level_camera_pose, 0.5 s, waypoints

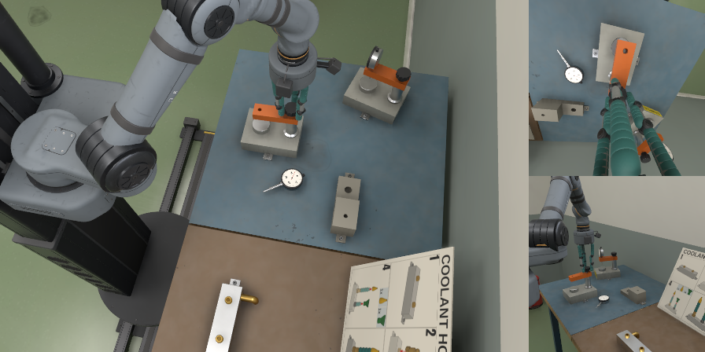R 29 926 622, 0 100 0, -67 0 75, 35. Base. Camera 1074, -4 90 43, 100 4 0
R507732406500600500433500575035 B500500500

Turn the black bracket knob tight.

R507731406500600500418500557046
